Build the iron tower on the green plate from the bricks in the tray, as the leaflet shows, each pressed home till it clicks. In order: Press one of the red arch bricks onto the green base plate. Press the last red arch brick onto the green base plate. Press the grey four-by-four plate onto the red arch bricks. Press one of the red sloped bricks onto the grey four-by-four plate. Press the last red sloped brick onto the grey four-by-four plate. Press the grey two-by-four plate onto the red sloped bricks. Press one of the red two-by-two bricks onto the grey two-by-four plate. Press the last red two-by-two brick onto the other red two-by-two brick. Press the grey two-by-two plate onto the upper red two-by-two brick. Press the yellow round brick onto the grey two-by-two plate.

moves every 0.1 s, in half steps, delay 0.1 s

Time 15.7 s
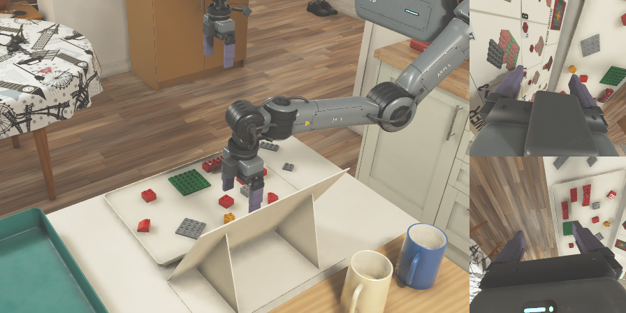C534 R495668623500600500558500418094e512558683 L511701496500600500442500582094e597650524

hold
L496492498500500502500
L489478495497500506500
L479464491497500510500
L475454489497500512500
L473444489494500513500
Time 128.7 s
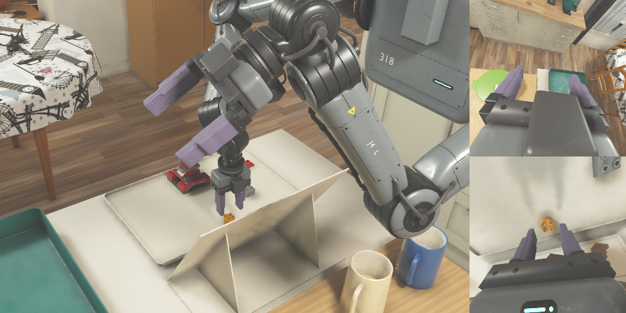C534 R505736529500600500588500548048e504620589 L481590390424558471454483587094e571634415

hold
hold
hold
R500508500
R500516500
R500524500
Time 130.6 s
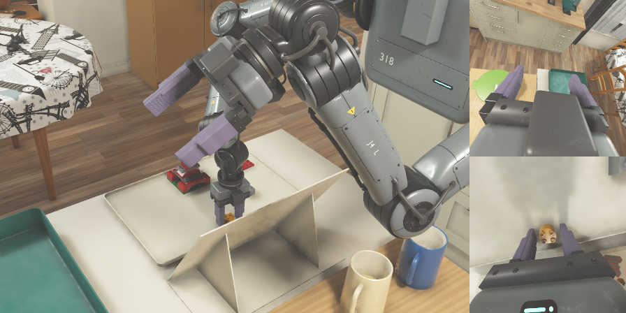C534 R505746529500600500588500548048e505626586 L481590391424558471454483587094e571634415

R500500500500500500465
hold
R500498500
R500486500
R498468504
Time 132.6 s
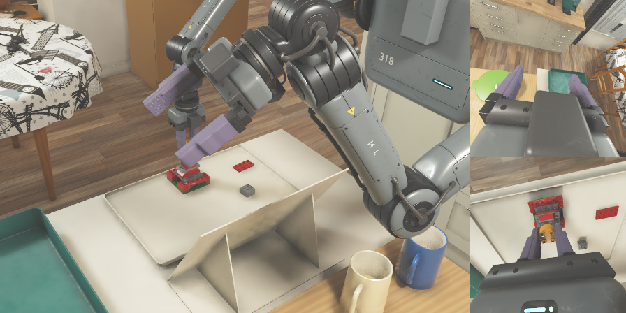C534 R474717576500600500581500559031e514592608 L481590391424558471454483587094e571634415

hold
hold
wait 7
R500502500
R500504500498500498500
R500506500
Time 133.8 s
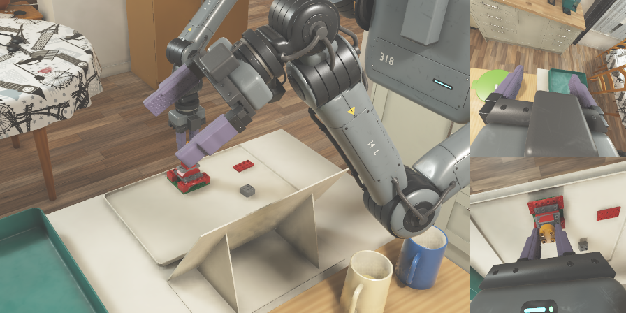C534 R474718576500600500581500558031e513593608 L481590391424558471454483587094e571634415

R500506500
R500506500
R500506500
R500508500
R500514500
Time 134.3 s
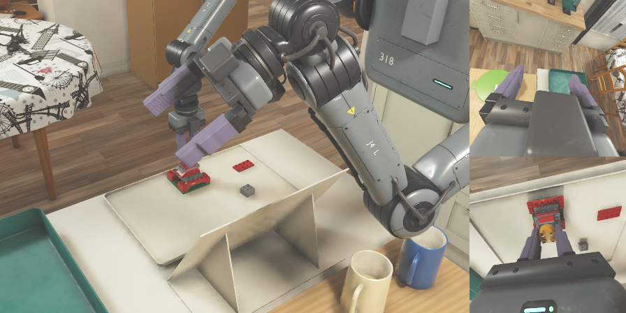C534 R474720576501600499581500558031e513594607 L481590391424558471454483587094e571634415

R500518500502498502500
R500520500
R500520500502500502500
hold
hold
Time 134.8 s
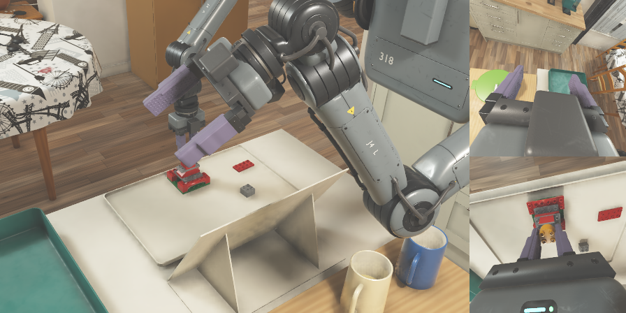C534 R474720576501600500581500559031e512595607 L481590391424558471454483587094e571634415

hold
hold
R500508500
R500496500
R500494500
hold
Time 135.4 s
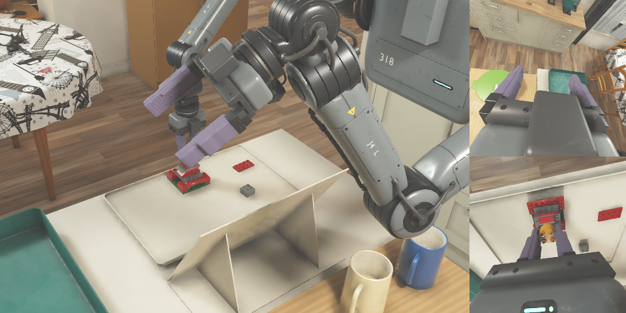C534 R474720576500600500581500559031e513594607 L481590390424558471454483587094e571634415

hold
hold
R500502500
R500506500
hold
hold
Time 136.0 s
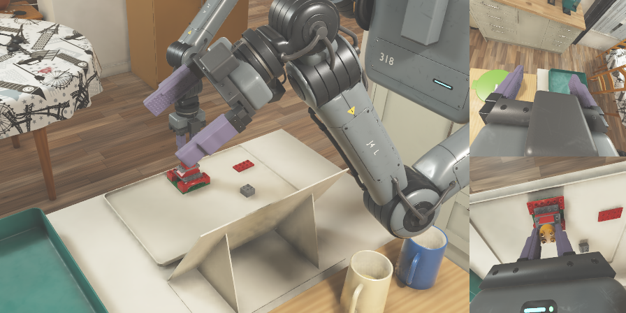C534 R474720576500600500581500559031e513594607 L481590391424558471454483587094e571634415

R500502500500500500527
hold
hold
hold
hold
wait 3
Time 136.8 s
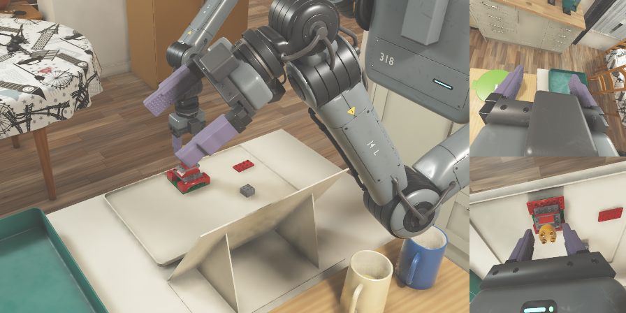C534 R474721576500600500581500559058e512595607 L481590390424558471454483587094e571634415

R500496500
R500484500
R500468502
R498444504
R495426505
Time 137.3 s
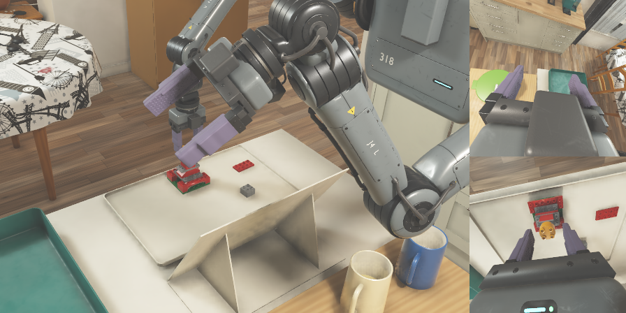C534 R474713576500600500581500559058e515590609 L481590390424558471454483587094e571634415

R490430513
R488444517e522476517
R490462515
R491478511
hold
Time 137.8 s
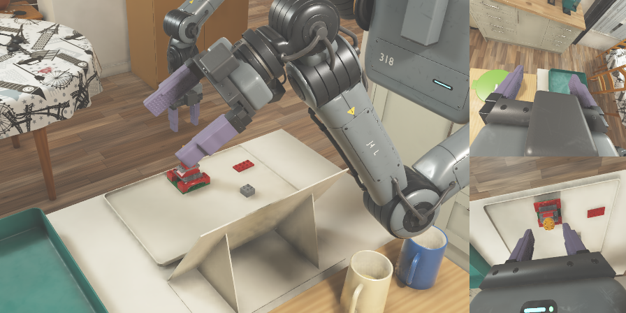C534 R472700580500600500581500559058e519583612 L481590391424558471454483587094e571634415

R500498502
hold
R500500500
hold
hold
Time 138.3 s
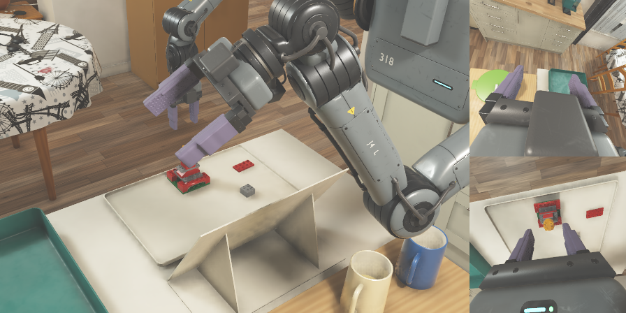C534 R472699580500600500581500559058e519583612 L481590391424558471454483587094e571634415

hold
hold
hold
hold
hold
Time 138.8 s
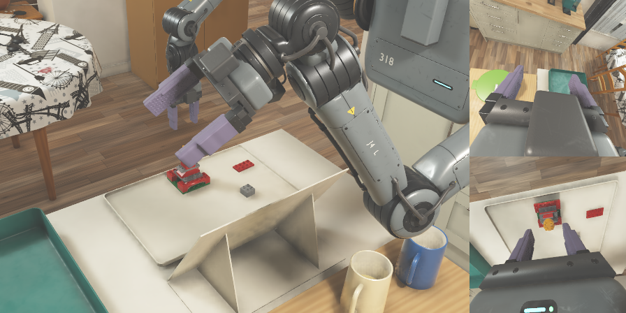C534 R472699580500600500581500559058e519583612 L481590391424558471454483587094e571634415

done
